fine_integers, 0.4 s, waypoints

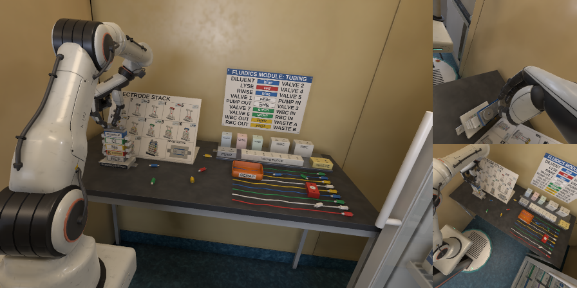R 610 169 181, 0 0 -100, -52 86 0, 13, tips 19 48 176, 34 83 177, 8 82 177, -15 61 80, -31 59 73. Base. Camera -233 -301 500, 92 4 -39, 8 -99 9
61028,16917,18054,-8424,30223,-57,1309,1935,4814,17567,3385,8268,17724,845,8238,17740,-1469,6121,7961,-3101,5902,7265,0,0,0

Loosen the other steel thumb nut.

60920,16869,17962,-8482,30334,-70,1122,1943,4710,17568,3383,8374,17725,847,8339,17740,-1505,6175,7911,-3029,5893,7272,7,0,-3
